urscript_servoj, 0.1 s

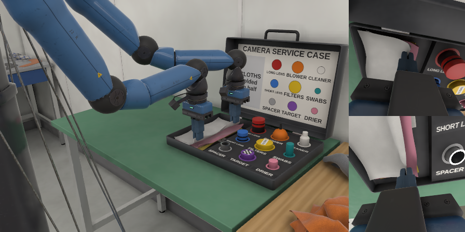R joints -36 22 74 0 -96 0, 476 73 50, 0 0 -100, 58 -81 0, 2. L joints -3 36 51 0 -87 39, 637 189 49, 0 0 -100, 59 -81 0, 2. Torso joints 736. Base. Camera 315 -881 498, 8 93 -36, 99 -11 -6
servoj([-0.6314, 0.3838, 1.2922, -0.0018, -1.6758, 0.0076]) # right
rq_move(249) # right
servoj([-0.0479, 0.6282, 0.8845, 0.0007, -1.5159, 0.6758]) # left
rq_move(249) # left
set_torso([0.736])
set_base([0.000, 0.000, 0.0000])

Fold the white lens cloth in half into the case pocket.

servoj([-0.6089, 0.3858, 1.2581, -0.0029, -1.6423, -0.0143]) # right
rq_move(255) # right
servoj([-0.0622, 0.6681, 0.7840, 0.0015, -1.4526, 0.6891]) # left
rq_move(255) # left
set_base([0.000, 0.000, -0.0005])
